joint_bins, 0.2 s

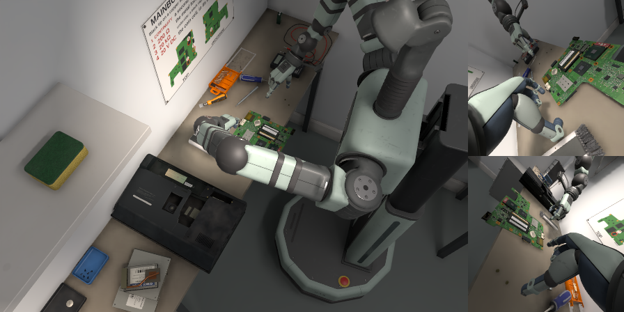R joints 137 41 -20 126 -34 -6 -98, 383 -245 820, 9 15 -98, 55 82 18, 60, tips 12 -10 103, 13 89 104, 5 36 62, -9 34 56. L joints 108 9 36 82 -3 -35 -93, 486 -18 809, -2 -4 -100, 20 98 -4, 39, tips 13 -4 96, 13 -74 97, 5 -37 62, -9 -34 55. Torso joints 673. Base. Camera 181 649 1971, 20 -45 -87, -94 -34 -4

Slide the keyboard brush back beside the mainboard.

128 128 128 128 128 128 128 193 128 128 128 128 128 128 128 128 128 128 128 128 116 125 123 90 124 99 123 123 128 128 128 128 128 128 128 128 128 128 128 128 128 128 128 128
